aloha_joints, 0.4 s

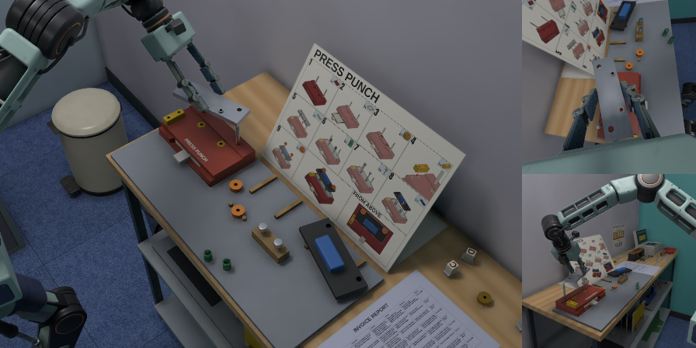R joints -7 48 38 81 113 -83 125, 609 136 171, 29 -57 -77, -89 -45 0, 51. Torso joints 369. Base. Camera 210 -821 1117, 31 56 -76, 87 -49 0
[-0.122, 0.839, 0.670, 1.406, 1.967, -1.440, 2.184, 0.37, 0.369, 0.000, 0.000, 0.000]

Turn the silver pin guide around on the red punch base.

[-0.239, 1.023, 0.601, 1.034, 2.047, -1.659, 2.259, 0.30, 0.369, 0.000, 0.000, 0.000]
